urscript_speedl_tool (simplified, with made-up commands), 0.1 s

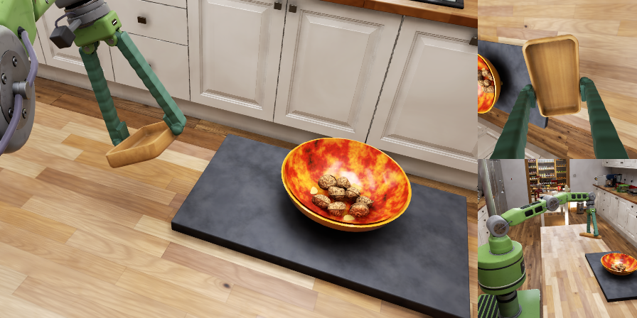R -147 507 649, 36 92 -14, -93 37 5, 95. Camera 670, 3 66 75, 100 -4 0

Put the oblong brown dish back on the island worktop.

speedl(in_tool([-0.134, 0.157, 0.044, -0.47, -0.41, 0.41]), a=5)
rq_move(100)
